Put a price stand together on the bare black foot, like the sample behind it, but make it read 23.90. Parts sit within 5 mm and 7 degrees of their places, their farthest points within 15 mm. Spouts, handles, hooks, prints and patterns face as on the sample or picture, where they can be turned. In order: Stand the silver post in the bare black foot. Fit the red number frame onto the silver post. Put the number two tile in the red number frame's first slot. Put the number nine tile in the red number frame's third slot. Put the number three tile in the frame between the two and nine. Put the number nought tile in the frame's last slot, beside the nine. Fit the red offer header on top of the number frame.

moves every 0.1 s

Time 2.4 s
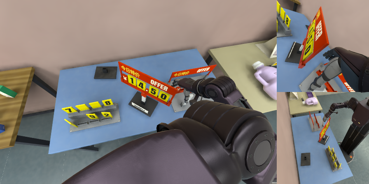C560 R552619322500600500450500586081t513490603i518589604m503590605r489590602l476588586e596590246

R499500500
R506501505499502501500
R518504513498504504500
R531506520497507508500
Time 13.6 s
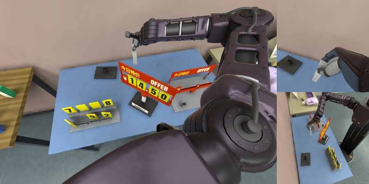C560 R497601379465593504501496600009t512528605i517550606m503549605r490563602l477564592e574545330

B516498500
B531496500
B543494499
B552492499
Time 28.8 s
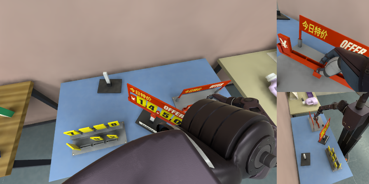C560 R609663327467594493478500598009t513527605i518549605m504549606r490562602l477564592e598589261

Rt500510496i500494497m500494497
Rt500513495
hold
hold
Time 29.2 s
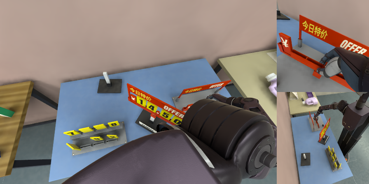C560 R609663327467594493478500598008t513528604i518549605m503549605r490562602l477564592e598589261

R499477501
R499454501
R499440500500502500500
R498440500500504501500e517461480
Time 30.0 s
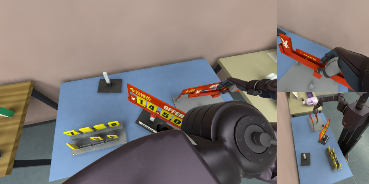C560 R605623331464593497487498599008t513528604i518549605m503549605r490562602l477564592e608564249

R475468521501505502500
R469478526501506502500
R463485532501507502500
R458489537501507502500
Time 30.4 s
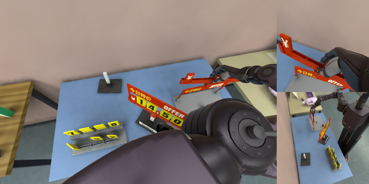C560 R593614342462592501496497600008t513528604i518549605m503549605r490562602l477564592e611555254

R456493539501507502500
R455497539501507502500e502478548
R454501538501506502500e498488548
R454504537501506502500e494504546
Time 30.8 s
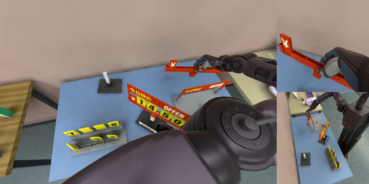C560 R575614358460592505504496600008t513528604i518549605m503549605r490562602l477564592e612547272

R458505534501505502500e492512541
R463506531501504501500
R470506526500503500500
R476506521500502500500
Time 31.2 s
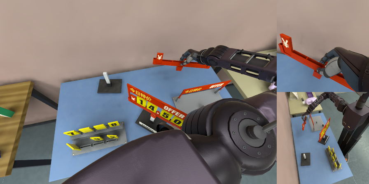C560 R561617370459591507509496600008t513528604i518549605m503549605r490562602l477564592e608551288

R485503513
hold
hold
hold
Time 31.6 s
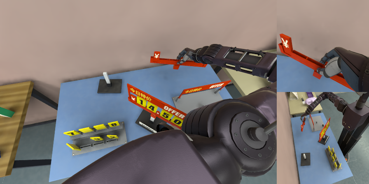C560 R558617372459591508510496599008t513528604i518549605m503549605r490562602l477564592e606551293

hold
hold
R498501499
hold
hold
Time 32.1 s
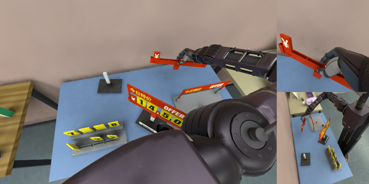C560 R558618372459591508510496599008t513528604i518549605m503549605r490562602l477564592e606551293

R499499499
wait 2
R499498499
R499493499e500492501
R499485499e500484501
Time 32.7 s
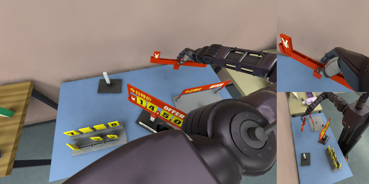C560 R558617372459591508510496599008t513528604i518549605m503549605r490562602l477564592e606551292

R498478499e500480500
R498474500e501479498
R499475500e500479499
R500477499e500478500
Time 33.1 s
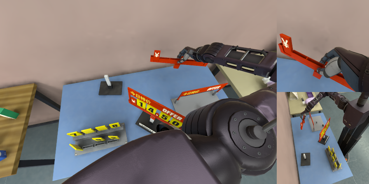C560 R558615372459591508509496599008t513528604i518549605m503549605r490562602l477564592e607551292

R499480499e500478500
R499479499e500478501
R498481500e500480500
R498480499e500480500
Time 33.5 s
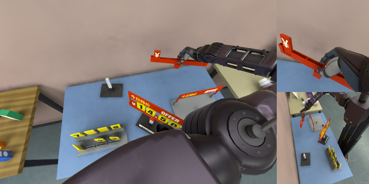C560 R558615372459591508509496599008t513528604i518549605m503549605r490562602l477564592e607550292

R499479500e500479500
R499478499e500478500
R499480500e499478501
R498485499e499479503
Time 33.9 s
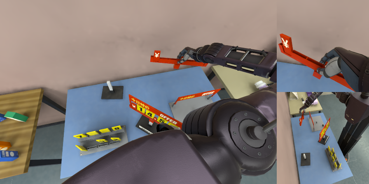C560 R558616372459591508510496599008t513528604i518549605m503549605r490562602l477564592e607551292

R498492500e499486503
Re499496502
hold
R499500499
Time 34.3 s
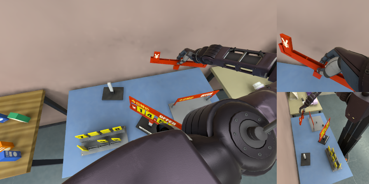C560 R558617372459591508510496599008t513528604i518549605m503549605r490562602l477564592e606551293

hold
hold
B499503503
B495514513
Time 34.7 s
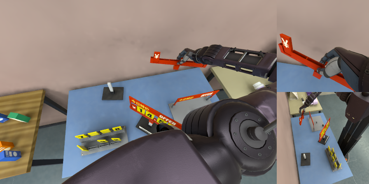C560 R558618372459591508510496599008t513528604i518549605m503549605r490562602l477564592e606551292

B490529527
B486542539
B484549544
B484549543
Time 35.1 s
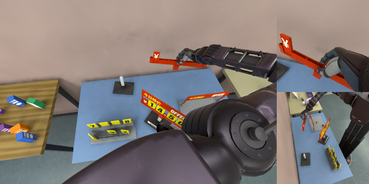C560 R557617371459591508509496599008t513528604i518549605m503549605r490562602l477564592e606551292

B487539536
B491525523
B496509510
hold
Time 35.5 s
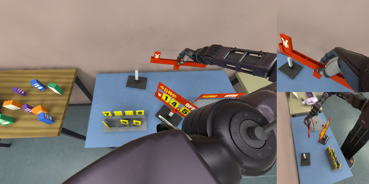C560 R559617372459591508510495599008t513528604i518549605m503549605r490562602l477564592e608551294

hold
hold
hold
hold
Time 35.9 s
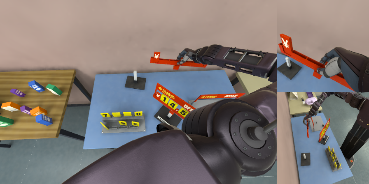C560 R558618371459591508509496599008t513528604i518549605m503549605r490562602l477564592e606551292

hold
hold
hold
hold
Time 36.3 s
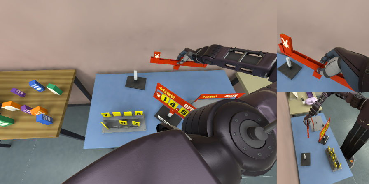C560 R558618372459591508510496599008t513528604i518549605m503549605r490562602l477564592e606551293

R484504505
R469509511e486494532
R457515518500501500500
R451520521
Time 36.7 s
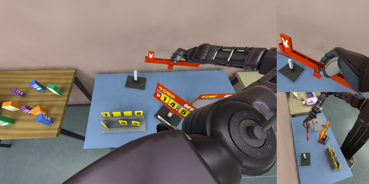C560 R549621376459591508510496599008t513528604i518549605m503549605r490562602l477564592e601549304

R447521522
R447522520500502500500
R448523520e458520537
R450524519500502501500e459525530
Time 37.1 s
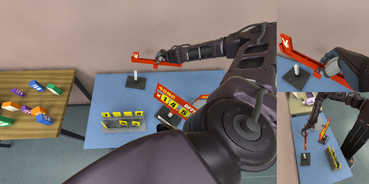C560 R528630385459591509511496599008t513528604i518549605m503549605r490562602l477564592e584551323

R452527518e454525528
R454526519500502501500
R459526516
R464525514
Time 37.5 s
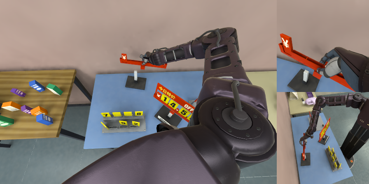C560 R511641391458591508513497599008t513528604i518549605m503549605r490562602l477564592e565561333

R472522511501501500500
R479519508
R485514505
R490510503
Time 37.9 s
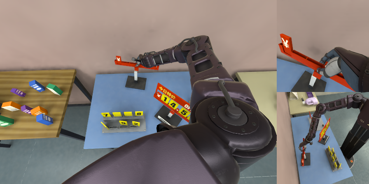C560 R499651396458590509514496599008t513528604i518549605m503549605r490562602l477564592e553569335

R494505501
hold
hold
hold
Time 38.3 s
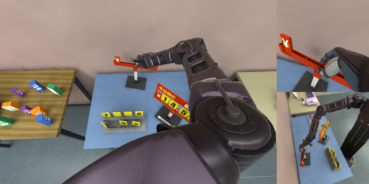C560 R498652397458590509514496599008t513528604i518549605m503549605r490562602l477564592e550570335

R500499499
hold
hold
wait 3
R501498498
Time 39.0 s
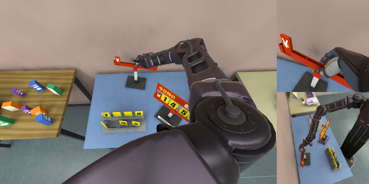C560 R498652397458590509514496599008t513528604i518549605m503549605r490562602l477564592e550570335

hold
R501498499
hold
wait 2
R499500499
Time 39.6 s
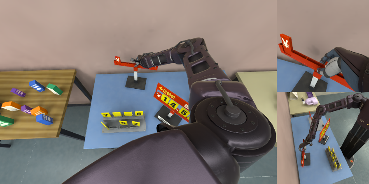C560 R498652397458590509514496599008t513528604i518549605m503549605r490562602l477564592e551570334

R499502499
R499504499
R499505499
R500505499
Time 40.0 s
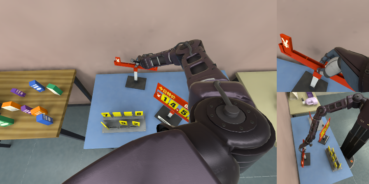C560 R498654397458590509514496599008t513528604i518549605m503549605r490562602l477564592e550572334

R499505498
R499505498
R499505498
R500505499
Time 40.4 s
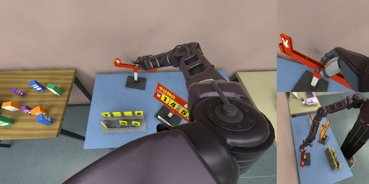C560 R498657397458590509514496599008t513528604i518549605m503549605r490562602l477564592e548574334

R500504499
R500504499
R500506498
R500507498
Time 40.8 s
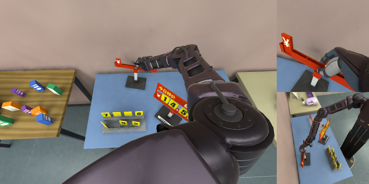C560 R498659397458590509514496599008t514528604i518549605m503549605r490562602l477564592e547576333

R499507498
R499507499
R500507499
R500507499
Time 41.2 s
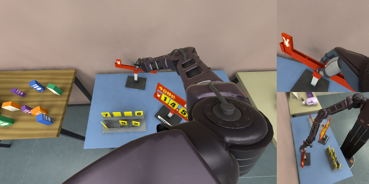C560 R498661397458590509514496599008t514528604i518549605m503548605r490562602l477564592e546578333

R499507498
R499507498
R499507498
R500507499
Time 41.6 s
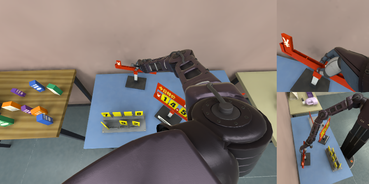C560 R498663397458590509514496599008t514528604i518549605m503548605r490562602l477564592e545580332

R500507499
R499507499
R499507498
R500508498
